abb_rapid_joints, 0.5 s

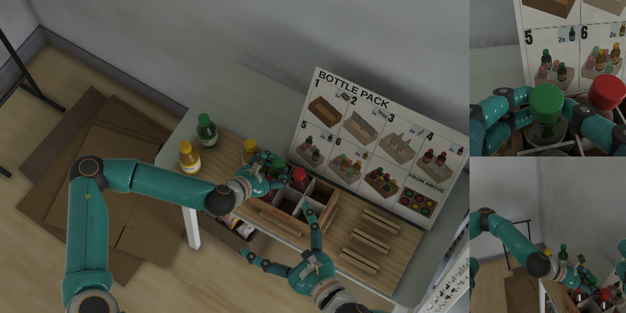R joints 87 58 4 141 85 -76 125, 385 -49 455, 47 85 -24, 88 -48 3, 126, tips 0 -75 146, 12 74 147, -12 74 147. L joints 102 61 -80 115 -151 61 -9, 635 77 137, 79 -23 -57, -29 -96 -1, 22, tips 0 19 145, 12 -20 147, -12 -19 146. Torso joints 379. Camera 2 -255 1768, 34 25 -91, 45 -89 -7
T_ROB_R: MoveAbsJ [86.7,57.9,3.9,141.3,85.3,-76.1,124.7], vmax, fine, tool0;
T_ROB_R: g_MoveTo 126.1;
T_ROB_R: Set_thumb [0.0,-74.9,145.6];
T_ROB_R: Set_index [11.5,73.6,146.7];
T_ROB_R: Set_middle [-11.5,73.6,146.7];
T_ROB_L: MoveAbsJ [102.2,60.9,-79.6,115.3,-151.1,61.0,-9.0], vmax, fine, tool0;
T_ROB_L: g_MoveTo 21.8;
T_ROB_L: Set_thumb [0.0,19.2,145.2];
T_ROB_L: Set_index [11.5,-20.2,146.7];
T_ROB_L: Set_middle [-11.5,-19.1,146.2];
Set_torso [378.9];

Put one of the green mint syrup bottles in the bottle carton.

T_ROB_L: MoveAbsJ [102.1,60.8,-79.7,115.2,-151.2,60.9,-9.0], vmax, fine, tool0;
T_ROB_L: g_MoveTo 43.9;
T_ROB_L: Set_thumb [0.0,33.7,145.6];
T_ROB_L: Set_index [11.5,-34.0,147.0];
T_ROB_L: Set_middle [-11.5,-33.6,146.4];
